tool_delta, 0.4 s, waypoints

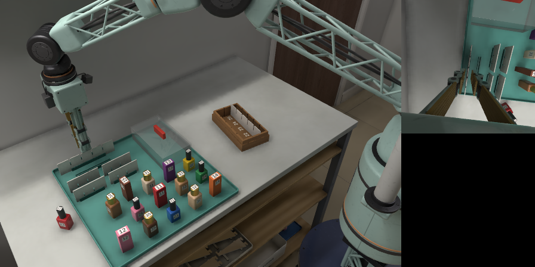R -390 734 840, 2 100 0, 61 -1 -79, 20. Base. Camera 827, -1 64 77, 100 2 0

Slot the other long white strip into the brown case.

R499499533501498500500 B500500500
